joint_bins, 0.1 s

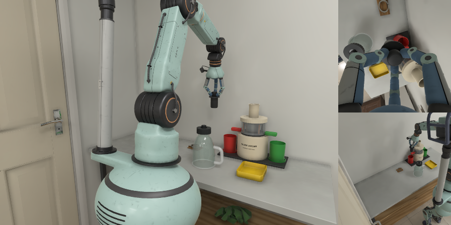R joints 0 9 98 8 53 40, 512 32 357, 25 12 -96, 70 -70 10, 24, tips 0 -21 146, 17 10 146, -17 10 146. Torso joints 298. Base. Camera -549 -428 449, 80 58 -17, 58 -81 -2

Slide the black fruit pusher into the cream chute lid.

137 132 119 131 132 123 16 128 128 128 128 128 128 128 128 128 128 128 128 128
